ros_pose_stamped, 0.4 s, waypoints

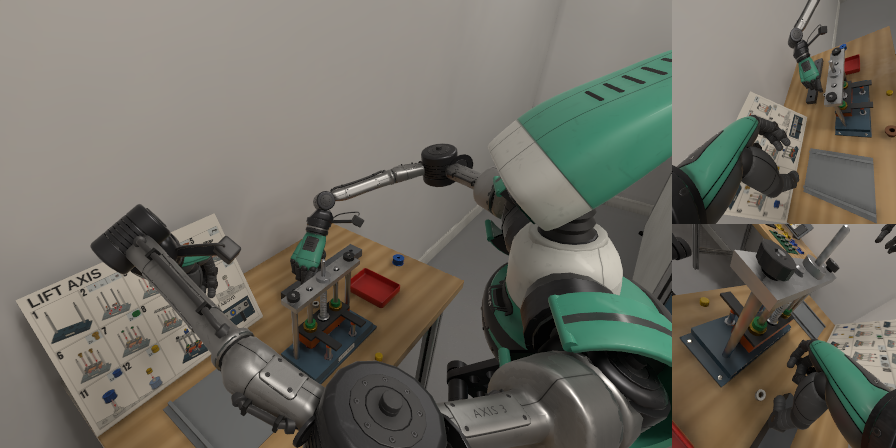R 521 -184 845, 0 -2 -100, 12 99 -2, 29, tips 16 17 107, 16 77 107, 6 44 74, -10 40 66, -21 39 59. L 602 159 1066, 2 -1 -100, -25 97 -1, 40, tips 15 -20 124, 24 -74 125, 7 -75 125, -10 -40 66, -21 -39 59. Base. Camera 273 554 1498, 22 -83 -51, -97 -26 1
right_pose: {position: {x: 0.5205, y: -0.1839, z: 0.8447}, orientation: {x: -0.061, y: -0.998, z: 0.008, w: 0.002}}
right_gripper: {position: 0.0288}
right_thumb: {thumb_x: 0.0159, thumb_y: 0.0166, thumb_z: 0.1067}
right_index: {index_x: 0.0162, index_y: 0.0771, index_z: 0.1075}
right_middle: {middle_x: 0.0060, middle_y: 0.0436, middle_z: 0.0740}
right_ring: {ring_x: -0.0099, ring_y: 0.0404, ring_z: 0.0656}
right_little: {little_x: -0.0214, little_y: 0.0393, little_z: 0.0594}
left_pose: {position: {x: 0.6018, y: 0.1587, z: 1.0661}, orientation: {x: -0.128, y: 0.992, z: -0.004, w: 0.008}}
left_gripper: {position: 0.0396}
left_thumb: {thumb_x: 0.0154, thumb_y: -0.0198, thumb_z: 0.1242}
left_index: {index_x: 0.0238, index_y: -0.0742, index_z: 0.1252}
left_middle: {middle_x: 0.0067, middle_y: -0.0747, middle_z: 0.1251}
left_ring: {ring_x: -0.0099, ring_y: -0.0404, ring_z: 0.0659}
left_little: {little_x: -0.0213, little_y: -0.0389, little_z: 0.0593}
base: {forward: 0.0000, left: 0.0000, turn_left: 0.000}

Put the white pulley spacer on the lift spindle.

right_pose: {position: {x: 0.5221, y: -0.1933, z: 0.7816}, orientation: {x: 0.053, y: -0.999, z: 0.010, w: -0.001}}
right_gripper: {position: 0.0284}
right_thumb: {thumb_x: 0.0155, thumb_y: 0.0164, thumb_z: 0.1063}
right_index: {index_x: 0.0162, index_y: 0.0766, index_z: 0.1075}
right_middle: {middle_x: 0.0060, middle_y: 0.0438, middle_z: 0.0736}
right_ring: {ring_x: -0.0099, ring_y: 0.0405, ring_z: 0.0662}
right_little: {little_x: -0.0208, little_y: 0.0396, little_z: 0.0586}
left_pose: {position: {x: 0.6019, y: 0.1587, z: 1.0659}, orientation: {x: -0.128, y: 0.992, z: -0.004, w: 0.007}}
left_gripper: {position: 0.0390}
left_thumb: {thumb_x: 0.0152, thumb_y: -0.0197, thumb_z: 0.1241}
left_index: {index_x: 0.0238, index_y: -0.0741, index_z: 0.1252}
left_middle: {middle_x: 0.0067, middle_y: -0.0752, middle_z: 0.1250}
left_ring: {ring_x: -0.0099, ring_y: -0.0404, ring_z: 0.0657}
left_little: {little_x: -0.0211, little_y: -0.0389, little_z: 0.0594}
